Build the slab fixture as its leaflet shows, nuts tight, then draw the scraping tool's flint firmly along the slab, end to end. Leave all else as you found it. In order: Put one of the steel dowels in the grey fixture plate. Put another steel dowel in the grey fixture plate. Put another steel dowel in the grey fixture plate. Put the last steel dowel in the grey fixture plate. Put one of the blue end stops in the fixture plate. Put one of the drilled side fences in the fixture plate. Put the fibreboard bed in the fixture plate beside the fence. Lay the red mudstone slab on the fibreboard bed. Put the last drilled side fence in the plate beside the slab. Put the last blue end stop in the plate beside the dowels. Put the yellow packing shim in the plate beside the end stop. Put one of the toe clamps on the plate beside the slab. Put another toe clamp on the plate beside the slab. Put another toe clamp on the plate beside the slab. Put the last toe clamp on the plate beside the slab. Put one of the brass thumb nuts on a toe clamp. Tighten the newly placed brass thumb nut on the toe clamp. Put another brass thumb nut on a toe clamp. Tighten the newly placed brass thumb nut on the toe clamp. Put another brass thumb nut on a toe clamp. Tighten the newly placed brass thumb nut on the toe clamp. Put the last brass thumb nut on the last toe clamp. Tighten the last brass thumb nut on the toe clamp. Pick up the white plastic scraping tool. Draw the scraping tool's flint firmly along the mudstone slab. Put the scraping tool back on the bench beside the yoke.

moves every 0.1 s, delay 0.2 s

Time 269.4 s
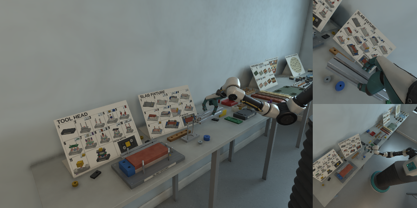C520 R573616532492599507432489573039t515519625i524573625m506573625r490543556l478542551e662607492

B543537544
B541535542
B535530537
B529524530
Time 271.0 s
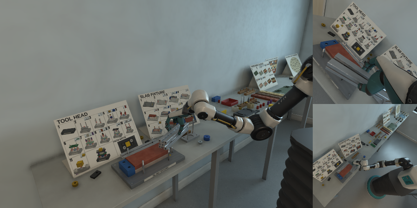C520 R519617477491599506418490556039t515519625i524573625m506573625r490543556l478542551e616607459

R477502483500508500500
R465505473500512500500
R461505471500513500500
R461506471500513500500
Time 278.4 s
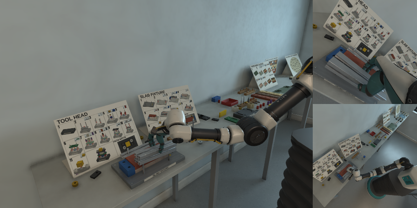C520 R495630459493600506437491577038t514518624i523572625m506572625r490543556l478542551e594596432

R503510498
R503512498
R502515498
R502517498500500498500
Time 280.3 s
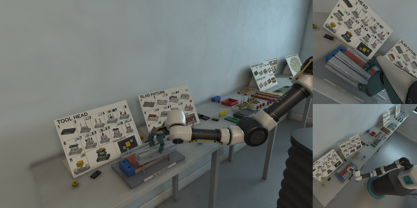C520 R495630459494600507437491577038t515519624i523572625m506572625r490543556l478542551e594596432

R504517498
R499498500500500500500
hold
hold
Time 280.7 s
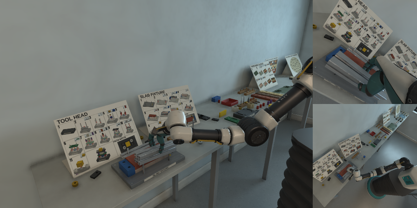C520 R495630459493599507437490577038t515519624i523573625m506573625r490543556l478542551e594596432

R501499499
hold
hold
R500498499
R500497499
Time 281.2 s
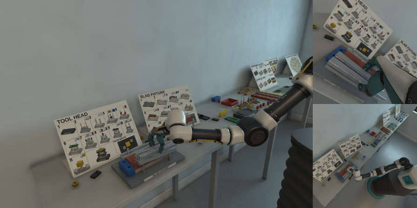C520 R495630459493600506437491577039t515519624i523572625m506572625r490543556l478542551e594596432

R500496500501501500500
R500496500501502500500
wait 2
R500495500
R500493501
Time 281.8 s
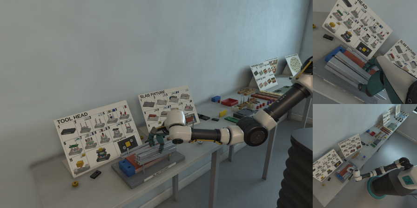C520 R495630459494600507438491578039t514519624i523572625m506572625r490543556l478542551e593596432

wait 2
R500492500501501500500
R499491499502501499500
R499490499503501498500
R499489498503500498500
R498488498503500498500
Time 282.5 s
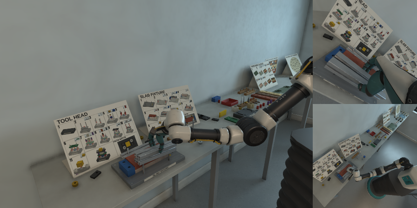C520 R495629459495600507438491578039t514518624i523572625m506572625r490543556l478542551e593596431

R498488498503500498500
hold
hold
R498489499500500502500
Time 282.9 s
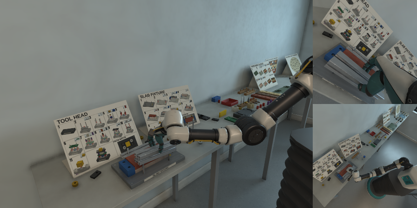C520 R495629459499599511437491578039t514518624i523572625m506572626r490543556l478542551e591594430

R498491499499500504500
R498493500498500505500
R497494500498500504500
R497495501498500503500
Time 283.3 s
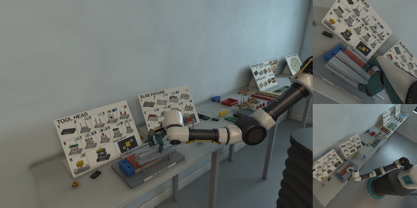C520 R495629459498599510438491578039t514518624i523572625m506572626r490543556l478542551e592595431

R496496501499501503500
R496496501499501503500
R497496501500500502500
hold
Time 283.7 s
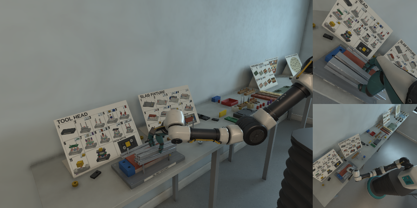C520 R495629459495600507438491578039t513518624i523571625m506572625r490543556l478542551e592595431

hold
R498495501
R499493501
R499492501
R500491501
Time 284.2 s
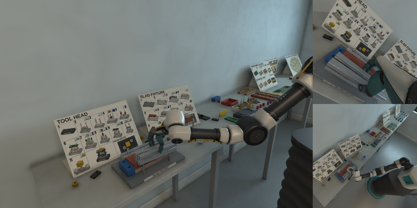C520 R495629459494600506438491578039t513517624i523571625m506571625r490543556l478542551e593595432

hold
hold
hold
R498491502
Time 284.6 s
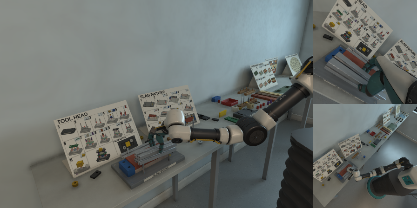C520 R495629459494600506438491578039t514517624i523571625m506571625r490543556l478542551e593596432

R497491504
hold
Rt508546482i499481494
hold
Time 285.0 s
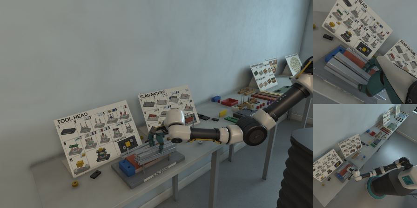C520 R495629459494600506438492578039t514517624i523570625m506571625r490543556l478542551e593596432

hold
R497491505
R496491506
hold
R496491505i498484495m499484493
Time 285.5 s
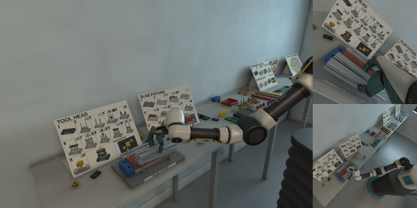C520 R495629460495600506438492578039t515516624i524569625m506570625r490543556l478542551e593595432

hold
Rt505548483i498482494m499482492
hold
hold
hold
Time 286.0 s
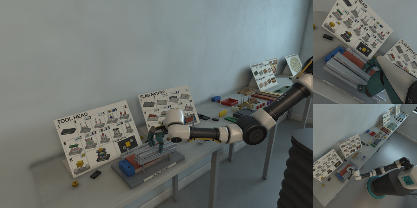C520 R495629460495600506438492578039t514514624i524568625m505568625r490543556l478542551e592595433

R499492502
R501493500
R503494499
R504495498
R504496498
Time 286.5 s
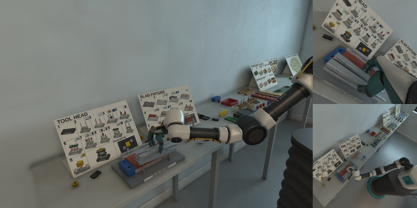C520 R495629460494600506438492578039t514514625i524568625m505568625r490543556l478542551e593595432

hold
hold
hold
Rt503535491i498484496m500485494
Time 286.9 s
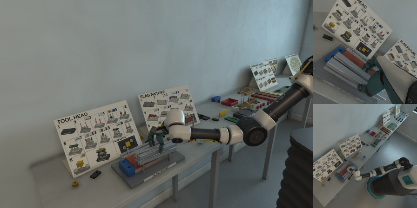C520 R495629460494600506438491578039t514516625i524570625m506570625r490543556l478542551e594596432

Rt501512498i499495499m500494498
Rt500499500i500501500m500501500
R502497499t500497500i500503500m499503500
Rt500495500i500504500m499504500
Rt500488499i500516500m500515500r500498503l501498502
Rt500492500i499512500m501512500r500499503l500499503
